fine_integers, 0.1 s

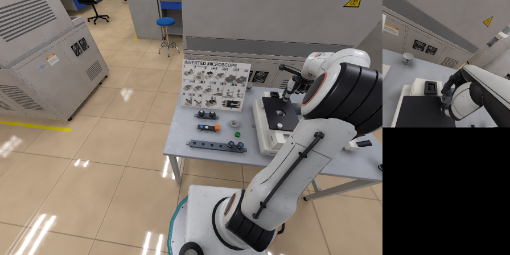R 687 -329 891, 0 0 -100, 85 -53 0, 12, tips 12 43 177, 31 89 178, 9 63 108, -13 57 96, -30 57 86. Base. Camera 15 161 1435, 59 5 -80, 9 -100 0
68732,-32932,89074,-27454,-15195,-30,1159,1216,4281,17699,3090,8871,17822,852,6270,10768,-1344,5686,9629,-2998,5666,8605,0,0,0

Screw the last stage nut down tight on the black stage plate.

68721,-32936,89056,-27454,-15189,-27,0,216,5181,17599,3990,8071,17723,831,6262,10692,-1344,5689,9644,-2983,5667,8612,1,-5,-1
